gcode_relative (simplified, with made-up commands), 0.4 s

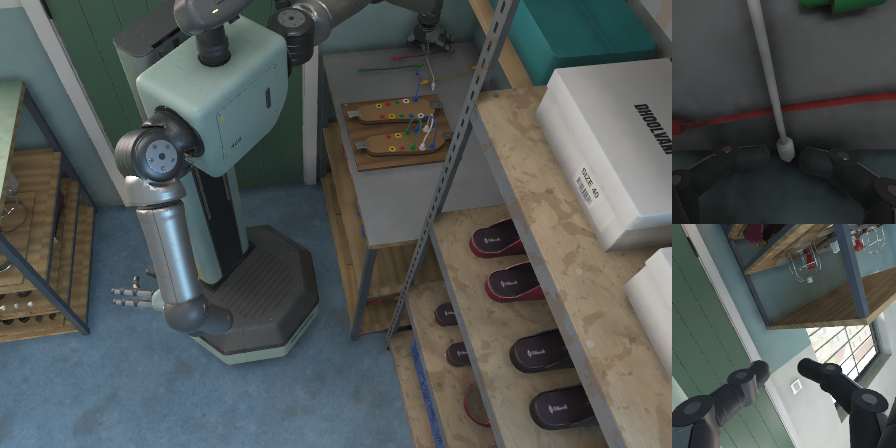R -78 -310 654, -99 9 -7, -11 -95 30, 22, tips 0 -21 145, 23 103 129, 0 19 147, -23 103 129. L 136 946 789, -12 39 -91, -86 -49 -9, 22, tips 0 21 129, 23 -102 129, 0 -19 131, -23 -103 129. Base. Camera 750 -612 2089, -28 46 -84, 82 57 4

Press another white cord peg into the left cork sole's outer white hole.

T2 G91 G1 X-0.5 Y-1.2 Z-6.8 A0.0 B0.0 C0.0 S21.6
